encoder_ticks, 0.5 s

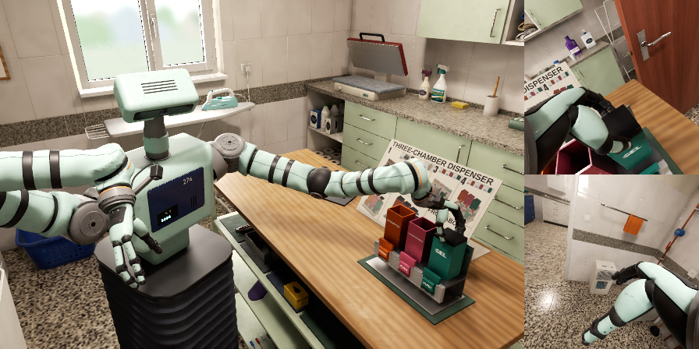R joints 11 126 36 144 -119 100 -78, 350 -262 339, 43 20 -88, 59 -80 11, 81, tips 13 -10 103, 18 89 104, 3 90 105. L joints 71 35 -15 57 45 -110 113, 705 364 204, 32 -12 -94, -39 -92 -2, 47, tips 14 -11 105, 17 -71 106, 3 -71 105. Torso joints 271. Base. Camera 853 -536 760, -59 69 -43, 77 64 -3
2174,3482,2458,3685,693,3188,1157,81,13,-10,103,18,89,104,3,90,105,2854,2451,1883,2694,2558,801,3338,47,14,-11,105,17,-71,106,3,-71,105,271,0,0,2048

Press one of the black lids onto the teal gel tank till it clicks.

2174,3482,2457,3686,693,3188,1157,81,13,-10,103,18,89,104,3,90,105,2854,2451,1882,2695,2558,801,3338,70,13,1,104,17,-81,106,3,-81,105,271,0,0,2048
